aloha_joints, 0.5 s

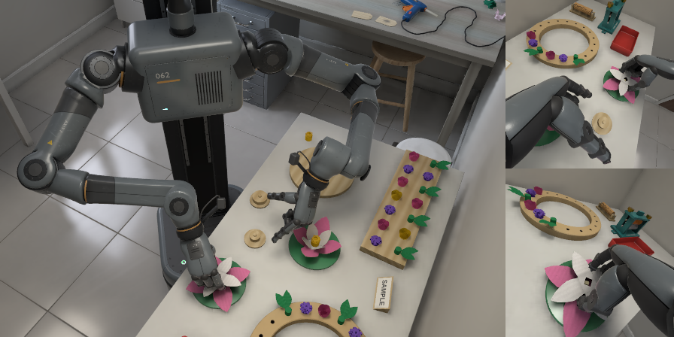R joints 49 48 -71 117 24 -69 91, 542 -14 34, 0 21 -98, 100 -1 0, 25, tips 17 18 123, 26 75 124, 6 44 72, -13 40 64. L joints 8 67 -13 113 -92 64 -135, 448 160 104, -32 -63 -71, -92 1 40, 68, tips 16 12 122, 29 -101 125, 6 -44 75, -13 -40 66. Torso joints 604. Base. Camera 1092 -35 1069, -64 13 -75, 20 98 0
[0.137, 1.175, -0.219, 1.978, -1.612, 1.120, -2.363, 0.71, 0.016, 0.012, 0.122, 0.029, -0.101, 0.125, 0.006, -0.044, 0.075, -0.013, -0.040, 0.066, 0.852, 0.831, -1.242, 2.046, 0.416, -1.204, 1.593, 0.26, 0.017, 0.018, 0.123, 0.026, 0.075, 0.124, 0.006, 0.044, 0.072, -0.013, 0.040, 0.064, 0.604, 0.000, 0.000, 0.000]

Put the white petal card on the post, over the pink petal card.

[0.137, 1.175, -0.219, 1.977, -1.611, 1.120, -2.364, 0.71, 0.017, 0.013, 0.122, 0.029, -0.105, 0.123, 0.006, -0.044, 0.075, -0.013, -0.040, 0.067, 0.852, 0.830, -1.243, 2.044, 0.418, -1.203, 1.593, 0.42, 0.017, 0.009, 0.123, 0.028, 0.086, 0.125, 0.006, 0.044, 0.074, -0.013, 0.040, 0.066, 0.604, 0.000, 0.000, 0.000]
